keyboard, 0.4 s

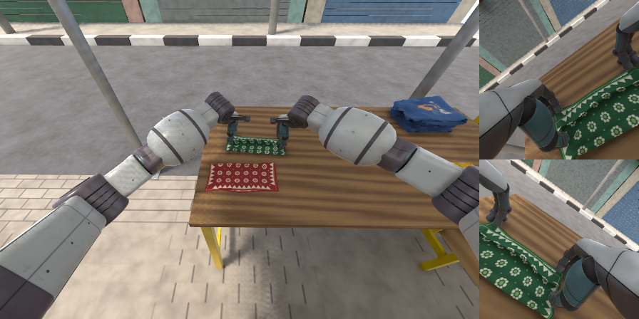R 194 581 643, 0 100 -2, 2 2 100, 47, tips 22 24 153, 30 92 155, 5 92 155. L -36 581 668, 0 100 -1, -11 -1 -99, 47, tips 21 -24 153, 30 -92 155, 6 -92 155. Base. Head 0 48. Camera 1417, 0 74 67, 100 0 0

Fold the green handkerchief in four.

R> a1 f2 s1 z8 thumb 0 -5 0 index 0 4 0 middle 0 4 0 L> d1 f2 z5 thumb 0 2 0 index 0 -2 0 middle 0 -2 0
